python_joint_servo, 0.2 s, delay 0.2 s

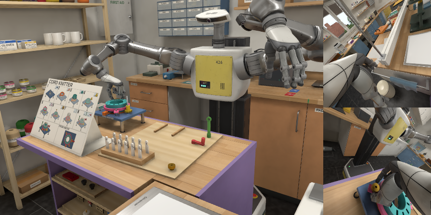R joints 89 98 -106 95 -40 87 59, 433 -435 965, -1 0 -100, -54 84 0, 19, tips 15 27 133, 17 77 135, 7 48 71, -11 45 64. L joints 90 77 -61 94 69 -102 74, 681 463 1196, 0 0 -100, -72 -69 0, 104, tips 9 10 133, 25 -112 135, 6 -113 135, -11 -113 131. Torso joints 634. Base. Camera 1480 651 1362, -77 -57 -30, -58 81 -5
right.servo_j([1.550, 1.702, -1.842, 1.656, -0.706, 1.526, 1.038])
right.gripper.move(0.019)
right.move_thumb(0.015, 0.027, 0.133)
right.move_index(0.017, 0.077, 0.135)
right.move_middle(0.007, 0.048, 0.071)
right.move_ring(-0.011, 0.045, 0.064)
left.servo_j([1.566, 1.342, -1.058, 1.638, 1.203, -1.773, 1.299])
left.gripper.move(0.104)
left.move_thumb(0.009, 0.010, 0.133)
left.move_index(0.025, -0.112, 0.135)
left.move_middle(0.006, -0.113, 0.135)
left.move_ring(-0.011, -0.113, 0.131)
torso.move(0.634)
base.move(0.000, 0.000, 0.000)

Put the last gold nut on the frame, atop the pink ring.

right.servo_j([1.575, 1.711, -1.820, 1.658, -0.707, 1.560, 1.058])
right.move_thumb(0.014, 0.025, 0.134)
right.move_index(0.016, 0.075, 0.135)
right.move_middle(0.006, 0.048, 0.079)
right.move_ring(-0.011, 0.044, 0.071)
left.servo_j([1.565, 1.343, -1.058, 1.638, 1.204, -1.772, 1.300])
